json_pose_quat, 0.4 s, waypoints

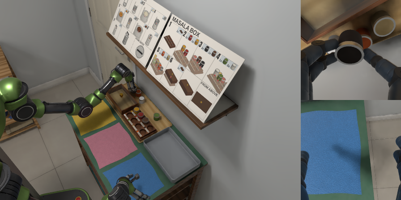R 598 -162 133, 53 21 -82, 37 -93 0, 126, tips 0 -75 146, 12 74 147, -12 74 147. L 686 595 117, 24 -5 -97, 23 97 0, 34, tips 0 25 145, 12 -26 146, -12 -26 147. Base. Camera 554 -700 1343, 14 68 -72, 98 -20 0
{"right": {"position": [0.598, -0.162, 0.133], "rotation": [0.056, -0.937, -0.178, -0.294], "gripper": 0.126, "thumb": [0.000, -0.075, 0.146], "index": [0.012, 0.074, 0.147], "middle": [-0.012, 0.074, 0.147]}, "left": {"position": [0.686, 0.595, 0.117], "rotation": [0.123, 0.114, 0.986, -0.014], "gripper": 0.034, "thumb": [0.000, 0.025, 0.145], "index": [0.012, -0.026, 0.146], "middle": [-0.012, -0.026, 0.147]}, "base": [0.000, 0.000, 0.000]}

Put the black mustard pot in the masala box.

{"right": {"rotation": [0.057, -0.937, -0.178, -0.295]}, "left": {"position": [0.718, 0.423, 0.117], "rotation": [0.121, 0.171, 0.978, -0.021], "gripper": 0.019, "thumb": [0.000, 0.012, 0.141], "index": [0.012, -0.016, 0.144], "middle": [-0.012, -0.016, 0.144]}}
